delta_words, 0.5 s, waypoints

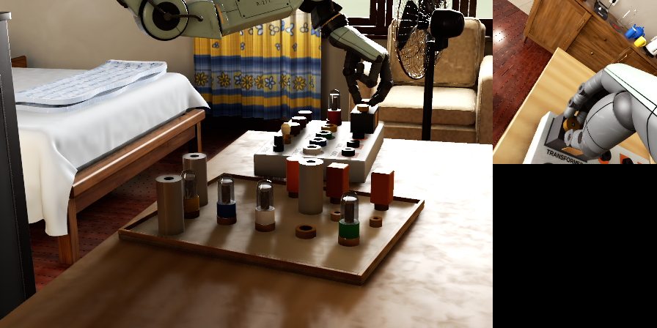R 264 320 1605, 1 100 -1, 91 -1 -41, 15, tips 15 38 148, 32 71 149, 8 74 150, -14 52 67. Camera 433, -1 28 96, 100 2 0

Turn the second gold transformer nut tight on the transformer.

R up 7 near 6 tipaway 0 open 9t501495499i500507500m500505500r500500501
